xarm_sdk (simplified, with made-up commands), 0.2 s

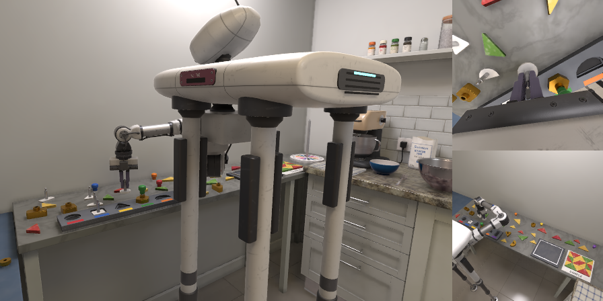R 643 155 940, 0 1 -100, -36 -93 -1, 10. Base. Camera -514 539 1320, 76 -62 -19, -63 -78 2
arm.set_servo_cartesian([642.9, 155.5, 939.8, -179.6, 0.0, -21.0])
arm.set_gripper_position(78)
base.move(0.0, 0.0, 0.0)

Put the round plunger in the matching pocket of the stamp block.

arm.set_servo_cartesian([622.5, 210.4, 956.7, -179.6, 0.0, -21.0])
arm.set_gripper_position(0)
base.move(-0.2, -0.1, 0.0)
